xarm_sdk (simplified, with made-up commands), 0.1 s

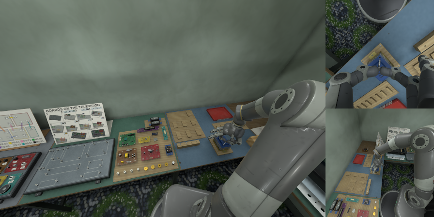R 504 -184 135, -2 -2 -100, 39 92 -3, 2, tips 0 -15 158, 30 104 172, 0 10 160, -30 104 172. Base. Camera 21 173 824, 72 14 -68, 20 -98 0
arm.set_servo_cartesian([503.8, -184.1, 134.6, -178.3, -0.6, 157.2])
arm.set_gripper_position(9)
arm.move_thumb(0.0, -14.7, 158.2)
arm.move_index(30.3, 104.3, 172.2)
arm.move_middle(0.0, 10.3, 160.1)
arm.move_ring(-30.3, 104.2, 172.3)
base.move(0.0, 0.0, 0.0)

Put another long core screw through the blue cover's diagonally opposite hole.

arm.set_servo_cartesian([504.2, -184.4, 115.1, -178.0, -0.4, 157.1])
arm.set_gripper_position(0)
arm.move_thumb(0.0, -12.4, 156.6)
arm.move_index(30.3, 104.7, 172.1)
arm.move_middle(0.0, 5.7, 157.8)
arm.move_ring(-30.3, 104.7, 172.1)
